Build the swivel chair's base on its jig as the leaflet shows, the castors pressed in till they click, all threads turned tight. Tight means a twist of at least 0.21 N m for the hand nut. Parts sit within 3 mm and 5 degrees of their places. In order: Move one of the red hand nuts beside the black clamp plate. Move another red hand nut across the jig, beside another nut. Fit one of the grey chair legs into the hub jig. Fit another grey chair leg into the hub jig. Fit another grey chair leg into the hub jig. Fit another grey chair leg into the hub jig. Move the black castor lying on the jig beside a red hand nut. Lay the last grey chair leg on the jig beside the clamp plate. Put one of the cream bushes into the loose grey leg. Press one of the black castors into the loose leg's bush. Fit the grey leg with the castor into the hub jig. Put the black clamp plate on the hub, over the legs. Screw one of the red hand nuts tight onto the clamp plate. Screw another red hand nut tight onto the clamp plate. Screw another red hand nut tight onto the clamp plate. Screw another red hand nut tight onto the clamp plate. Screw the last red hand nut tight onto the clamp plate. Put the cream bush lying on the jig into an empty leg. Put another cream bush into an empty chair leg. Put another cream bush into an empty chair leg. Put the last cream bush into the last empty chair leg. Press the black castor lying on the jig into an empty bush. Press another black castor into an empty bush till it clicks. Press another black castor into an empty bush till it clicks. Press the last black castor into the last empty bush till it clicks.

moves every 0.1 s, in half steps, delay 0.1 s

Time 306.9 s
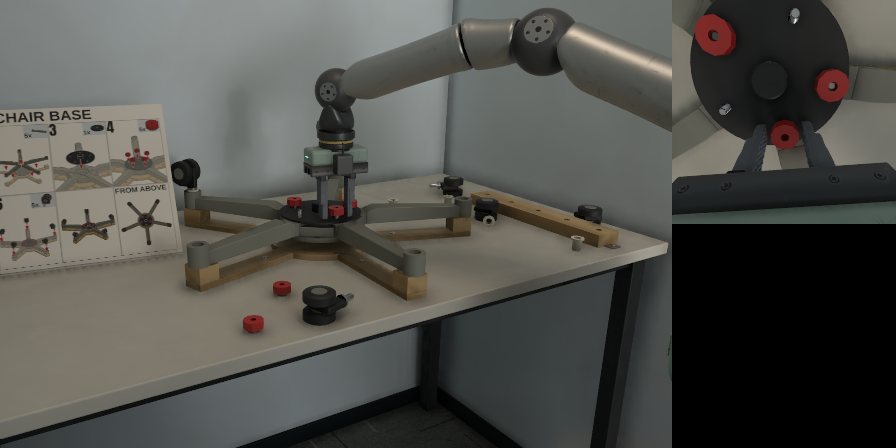C518 R502591542500600500593500537039e581510504

R500500500
hold
R498500499500524500500
R498500499500566500500
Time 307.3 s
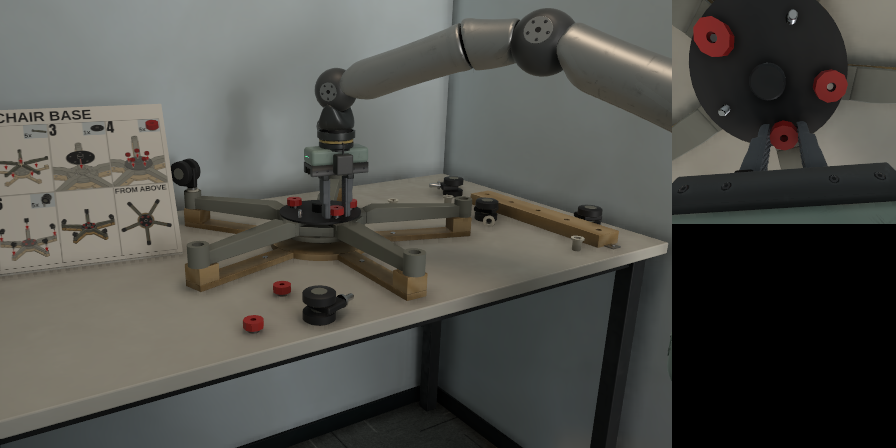C518 R502591542500600500593500536029e581510504

R498500499500594500500e495496493
R498500499500604500500
R498500499500606500500
R498500499500606500500
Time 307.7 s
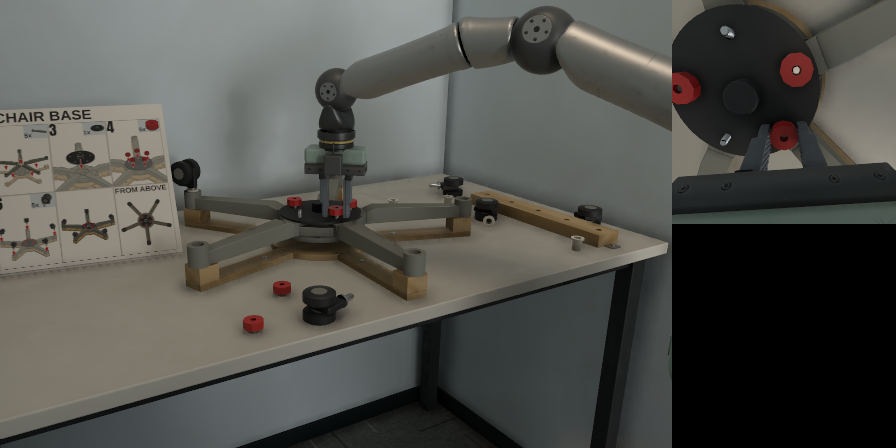C518 R502591542500600499593500464029e579509501

R498500499500606500500
R498500499500606500500
R498500499500604500500
R498500499500604500500
